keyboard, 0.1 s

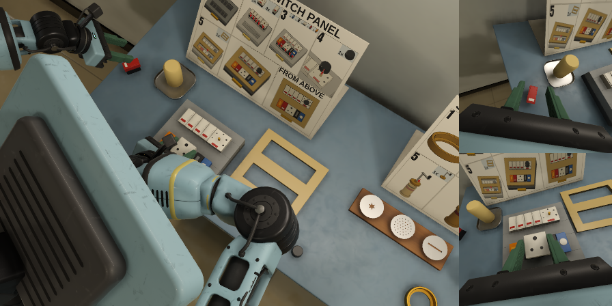R -119 987 367, 44 70 56, 79 0 -62, 44. L -279 985 636, 61 75 26, 39 0 -92, 43. Base. Camera 1082, -1 94 34, 100 1 0

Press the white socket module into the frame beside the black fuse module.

R> f3 x10
